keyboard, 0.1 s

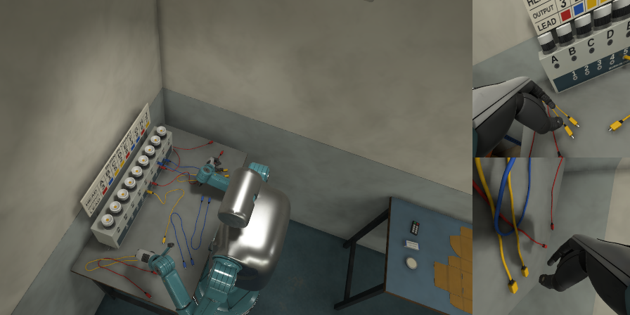R 133 1655 1015, 72 64 25, -32 0 95, 13, tips 15 27 124, 15 67 125, 6 44 74. L -204 1591 463, 1 95 33, 98 5 -17, 12, tips 15 -28 124, 15 -66 125, 6 -44 74. Base. Camera 1726, 11 83 54, 99 -14 0

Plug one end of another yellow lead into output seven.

R> d5 f11 w2 x1
